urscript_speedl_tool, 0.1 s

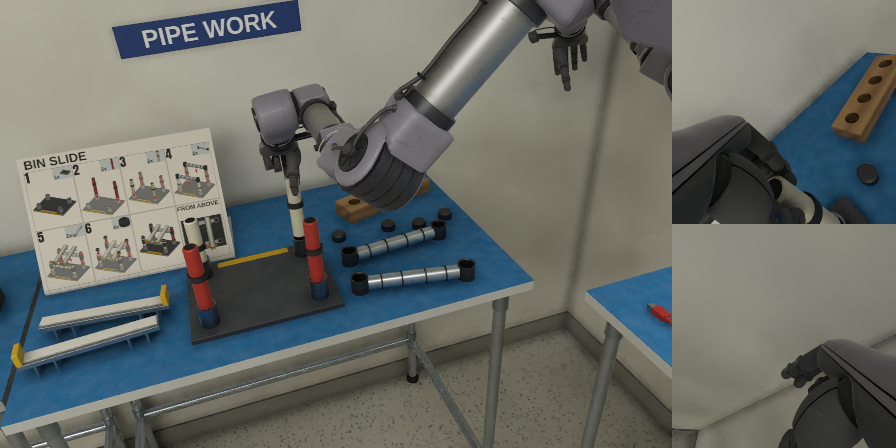R 532 459 1349, 20 98 0, 22 -4 97, 96, tips 15 -12 123, 26 105 124, 5 106 125, -16 106 122, -40 102 103. L -137 522 1012, 0 100 0, 13 0 -99, 20, tips 15 -28 125, 22 -62 126, 5 -63 125, -12 -43 56, -28 -40 51. Base. Camera 1558, -5 53 85, 100 9 0

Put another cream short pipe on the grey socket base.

speedl(in_tool([0.000, 0.000, 0.000, 0.00, 0.00, 0.00]), a=5) # right
rq_move(0) # right
set_thumb([0.000, 0.000, 0.000]) # right
set_index([0.000, 0.000, 0.000]) # right
set_middle([0.000, 0.000, 0.000]) # right
set_ring([0.000, 0.000, 0.000]) # right
set_little([0.000, 0.000, 0.000]) # right
speedl(in_tool([-0.006, -0.001, 0.057, 0.00, 0.00, 0.00]), a=5) # left
rq_move(241) # left
set_thumb([0.000, 0.000, 0.000]) # left
set_index([0.000, 0.000, 0.000]) # left
set_middle([0.000, 0.000, 0.000]) # left
set_ring([0.000, 0.000, 0.000]) # left
set_little([0.000, 0.000, 0.000]) # left
set_base([0.000, 0.000, 0.00])
